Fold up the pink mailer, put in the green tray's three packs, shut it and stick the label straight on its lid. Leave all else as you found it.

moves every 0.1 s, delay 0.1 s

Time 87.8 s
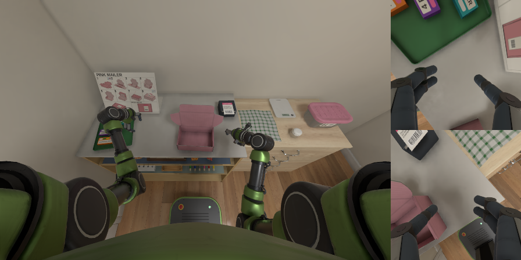C557 R561673343502591541582522447065t500458646i512541647m488540647e557658232 L403678371497599514542488590069t500543646i512457647m488458647e433651273 E500557

Rt500503499i500496499m500496499 L443504527495477497500i500502500
Rt500502500i500497500m500498500 L443504528495477498500t500495499i500504499m500504499
Rt500505500i500496500m500496500 L443505528496477498500t500500499i500500499m500501500
Rt500501500i500499500m500500501 L444505528496478498500t500501500i500499500
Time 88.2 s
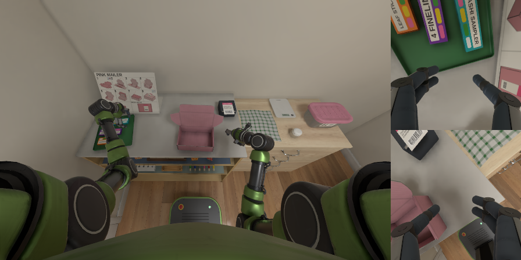C557 R561673343502591541582522447059t500461645i512538646m488537646e557658232 L384680381498600506515494599063t500540646i512461647m488460647e424643286 E500557

L444505527496478498500m500499500
Rm500501500 L447504526497480498500
Rt500499500 L462502518498486499500
hold
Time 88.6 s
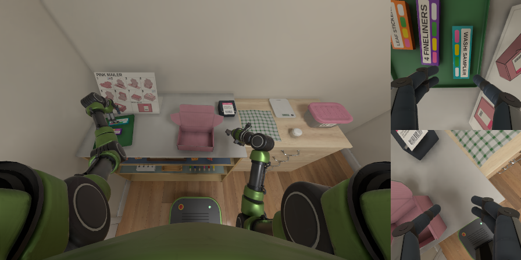C557 R561673343502591541582522447057t500462645i512537646m488537647e557658232 L365682390501600500490500599064t500541646i512460646m488460647e412629299 E500557

hold
L501499499501499501500
hold
hold
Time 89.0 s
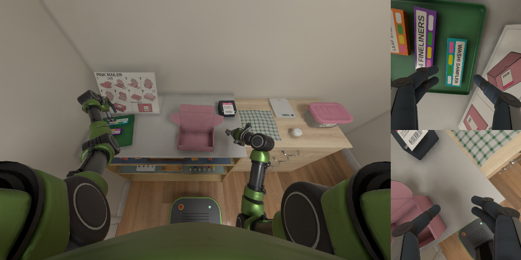C557 R561673342502591541582522447058t500462645i512537646m488537647e557658232 L360682392501600500483500599064t500541646i512460647m488460647e409624302 E500557

hold
hold
L501498499
L502497498
hold
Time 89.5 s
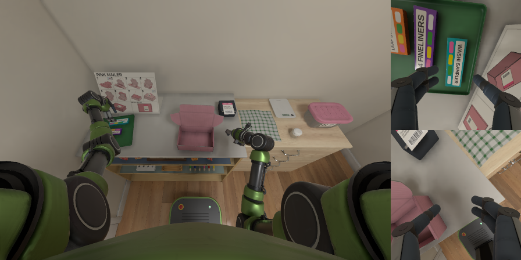C557 R561673342502591541582522447058t500462645i512537646m488537647e557658232 L360682392501600500483500599064t500541646i512460647m488460647e409624302 E500557

hold
R501499499
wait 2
L501516498
L501533497500500501500
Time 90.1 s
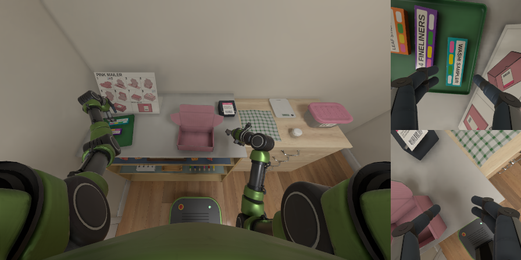C557 R561673343502591541582522447058t500462645i512537646m488537647e557658232 L360682392501600500483500599064t500541646i512460647m488460647e410624302 E500557

L501539496
R501500499 L501533498
L501525499
L501522499
